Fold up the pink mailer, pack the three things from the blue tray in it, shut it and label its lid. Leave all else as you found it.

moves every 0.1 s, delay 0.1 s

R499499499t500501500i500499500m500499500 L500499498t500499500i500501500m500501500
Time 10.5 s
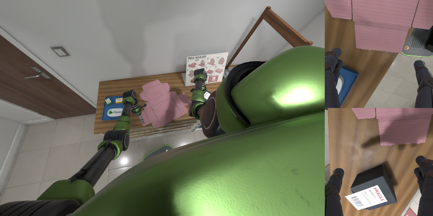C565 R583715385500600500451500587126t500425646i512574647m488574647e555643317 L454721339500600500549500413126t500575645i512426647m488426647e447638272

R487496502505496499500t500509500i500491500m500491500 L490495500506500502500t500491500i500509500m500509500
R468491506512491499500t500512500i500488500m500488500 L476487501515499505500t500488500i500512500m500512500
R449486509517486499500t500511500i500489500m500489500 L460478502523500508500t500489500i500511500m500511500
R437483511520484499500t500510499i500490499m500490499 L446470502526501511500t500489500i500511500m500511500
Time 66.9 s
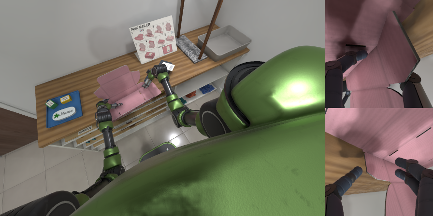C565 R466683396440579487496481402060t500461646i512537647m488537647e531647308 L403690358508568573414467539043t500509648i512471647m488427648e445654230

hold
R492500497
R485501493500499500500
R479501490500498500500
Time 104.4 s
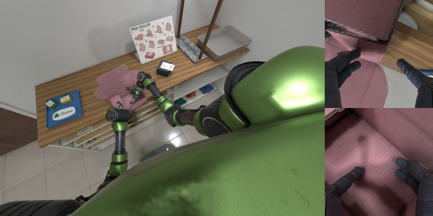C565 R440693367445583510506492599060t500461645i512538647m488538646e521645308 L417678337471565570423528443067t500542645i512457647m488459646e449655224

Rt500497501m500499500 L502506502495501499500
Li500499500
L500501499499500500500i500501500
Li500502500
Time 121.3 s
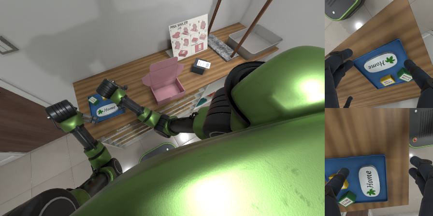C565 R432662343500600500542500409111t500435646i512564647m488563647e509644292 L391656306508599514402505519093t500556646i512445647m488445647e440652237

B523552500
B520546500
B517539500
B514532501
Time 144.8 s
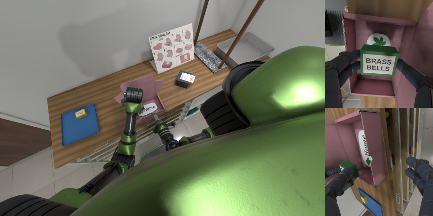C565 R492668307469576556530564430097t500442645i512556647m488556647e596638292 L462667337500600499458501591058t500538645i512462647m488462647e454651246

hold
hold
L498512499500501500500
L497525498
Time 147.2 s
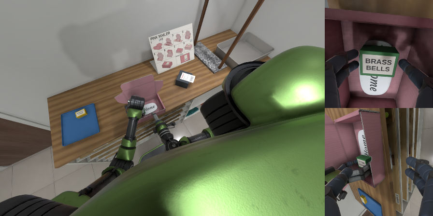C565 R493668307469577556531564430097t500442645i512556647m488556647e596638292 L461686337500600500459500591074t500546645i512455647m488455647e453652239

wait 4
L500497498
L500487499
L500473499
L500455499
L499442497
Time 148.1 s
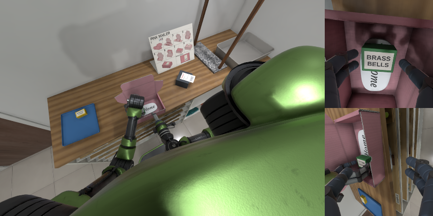C565 R493668307469577556531564430097t500442645i512556647m488556647e596638292 L461679337500600500459500591074t500546645i512455647m488455647e453652241

L495442490500496499500
L487451482500490498500
L467472479500482497500
L446490481501475496500
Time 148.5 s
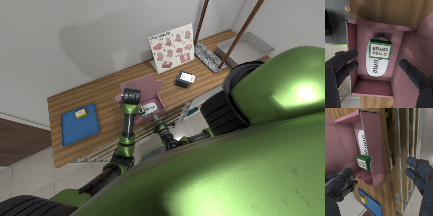C565 R492668307469577556530564430097t500442645i512556647m488556647e596638292 L457663333502600501451500587074t500546645i512455647m488455647e453651244

L431502485501470496500
L424507488502468496500
L423508491502468497500
L422508493503468498500
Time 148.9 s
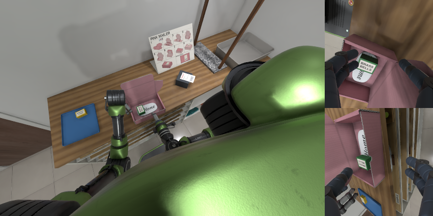C565 R493668307469577556531564430097t500442645i512556647m488556647e596638292 L435664330506600504425502566074t500546645i512455647m488455647e448652242

L422508493503468498500
L423508494504468498500
L423508494504468499500
L423508495504468500500
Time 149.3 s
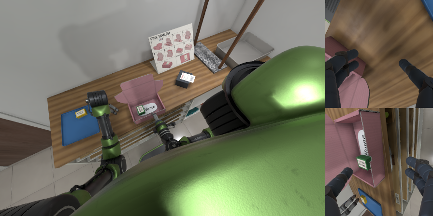C565 R493668307469577556531564430097t500442645i512556647m488556647e596638292 L409667328507599510406503534074t500546645i512455647m488455647e443651243

L423507495504468500500
L423507495505468501500
L423507496505468501500
L423508497505469502500
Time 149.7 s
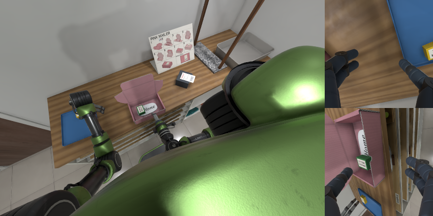C565 R493668307469577556531564430097t500442645i512556647m488556647e596638292 L384670327502599517400503499074t500546645i512455647m488455647e436649247

L424508498505469503500
L424507501505469503500
L426506509505469504500
L431505516504471504500
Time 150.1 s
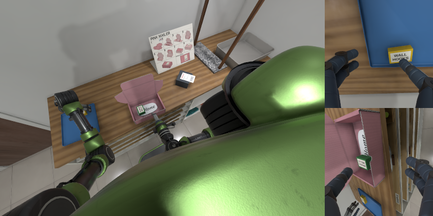C565 R493668307469577556531564430097t500442645i512556647m488556647e597638292 L359672327493597521407502464074t500546645i512455647m488455647e426645254

L452503514503479504500
L475501509
hold
hold
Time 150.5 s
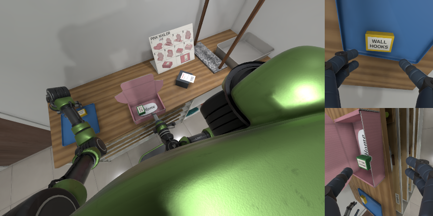C565 R493668307469577556531564430097t500442645i512556647m488556647e597638292 L347673331487597522415500448074t500546645i512455647m488455647e419640260

hold
hold
L500507499t500507500i500493500m500493500
L500514499
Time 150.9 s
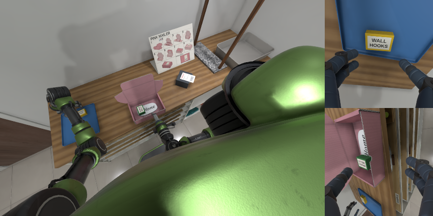C565 R493668307469577556531564430097t500442645i512556647m488556647e597638292 L346673331486597522415500448074t500546645i512455647m488455647e419640260

L500520498
L500522498
L500522499
L500523499
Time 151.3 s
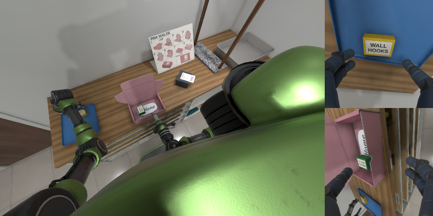C565 R493668307469577556531564430097t500442645i512556647m488556647e597638292 L346681331486597522415499448087t500553645i512448647m488449647e420641259

L501523499
L501523499
L501522499
L501520499
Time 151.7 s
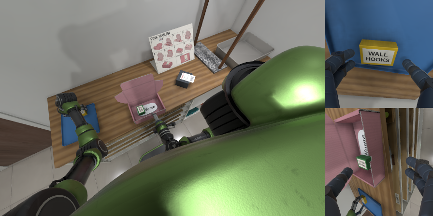C565 R493668307469577556531564430097t500442645i512556647m488556647e597638292 L346688331486597522415499448087t500553645i512448647m488449647e420641259

L501514499
hold
hold
hold
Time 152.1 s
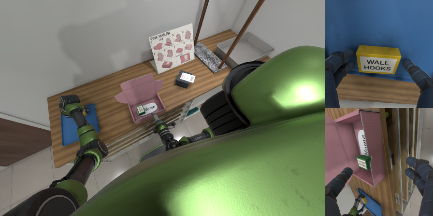C565 R493668307469577556531564430097t500442645i512556647m488556647e597638292 L346692331486597522415499448087t500553645i512448647m488449647e421641258

L500499499
hold
hold
hold
L499499499
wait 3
Lt500496500i500504500m500504500
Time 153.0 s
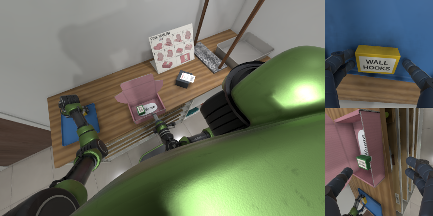C565 R493668307469577556531564430097t500442645i512556647m488556647e597638292 L346692331486597522415499448087t500553645i512448647m488449647e420641258

Lt500495500i500505500m500505500
Lt500495500m500505500
Lt500495500i500505500m500505500
Lt500495500i500505500m500505500
Lt500495500i500505500m500505500
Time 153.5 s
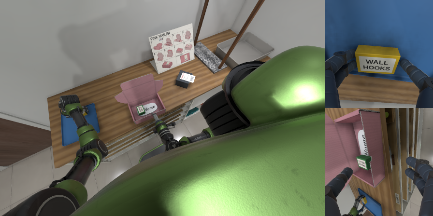C565 R493668307469577556531564430097t500442645i512556647m488556647e597638292 L346692331486597522415499448075t500547645i512454647m488455647e420641258

Lt500495500i500505500m500505500
Lt500495500i500505500m500505500
Lt500499500i500505500m500501500
Lt500495500i500503500m500503500
Lt500490499i500506499m500507499
Lt500485498i500510499m500511499
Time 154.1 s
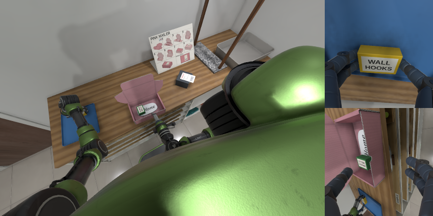C565 R493668307469577556531564430097t500442645i512556647m488556647e597638292 L346692331486597522415499448065t500541645i512459647m488459647e420641258

hold
Lt500486498i500512499m500512499
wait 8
L501498500
L501494500
L500487500
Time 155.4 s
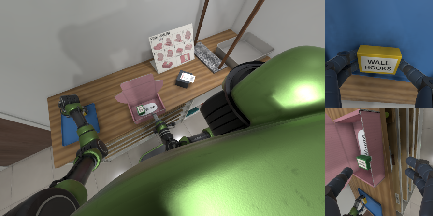C565 R493668307469577556531564430097t500442645i512556647m488556647e597638292 L346692331486597522415499448064t500541645i512459647m488459647e421641258

L500476499
L500464499
L500455499
L500452499
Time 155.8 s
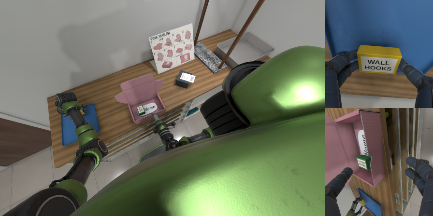C565 R493668307469577556531564430097t500442645i512556647m488556647e597638292 L346682331486597522415499448064t500541645i512459647m488459647e420641259

L501464499
hold
hold
hold
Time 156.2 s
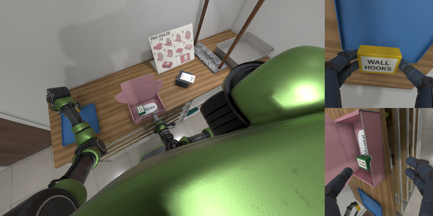C565 R493668307469577556531564430097t500442645i512556647m488556647e597638292 L346673331486597522415500448064t500541645i512459647m488459647e419640260

hold
L522498501500509497500
L544497503499519495500
L563497504499528494500
L570496504499531495500
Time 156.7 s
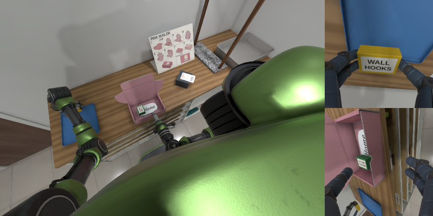C565 R493668307469577556531564430097t500442645i512556647m488556647e597638292 L354673332492597523409502458064t500541645i512459647m488459647e424643257

L571496504499532495500
L567497504499531496500
L548498503499523497500
hold
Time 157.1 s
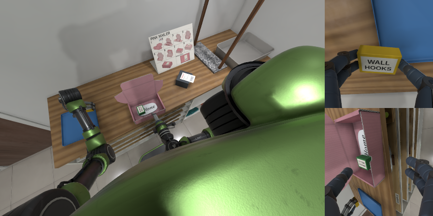C565 R493668307469577556531564430097t500442645i512556647m488556647e596638292 L374672333503597522401506488064t500541645i512459647m488459647e430646253

L509499500
hold
hold
hold
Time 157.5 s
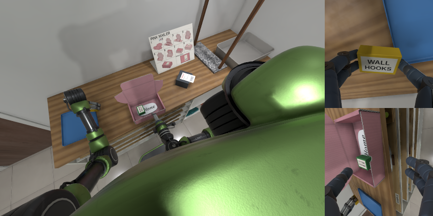C565 R493668307469577556531564430097t500442645i512556647m488556647e597638292 L381672334507597521400507500064t500541645i512459647m488459647e433648251

B497499499
B487496496
B472492493
B458488489
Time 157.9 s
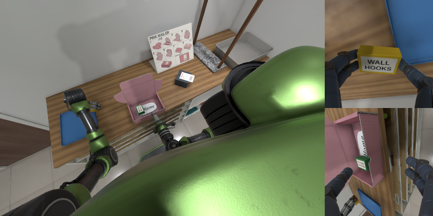C565 R494668306469577556531564429097t500442645i512556647m488556647e599637290 L382673333508598521400508500064t500541645i512459647m488459647e435647249

B448485486
B443483484
B441483484
B445484485
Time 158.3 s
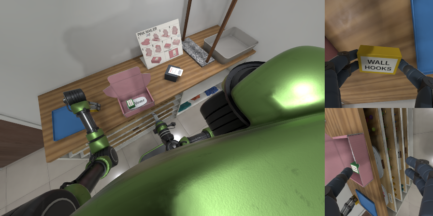C565 R492668307469576556530564430097t500442645i512556647m488556647e596638293 L381671334507597521400507499064t500541645i512459647m488459647e432648251

B452486487
B464489490
B477493494
B491498498
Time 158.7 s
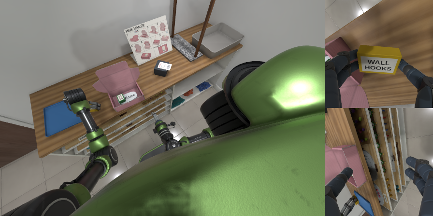C565 R492668308469576557530564430097t500442645i512556647m488556647e594638294 L380671335507597521400507499064t500541645i512459647m488459647e430648253

hold
hold
hold
hold
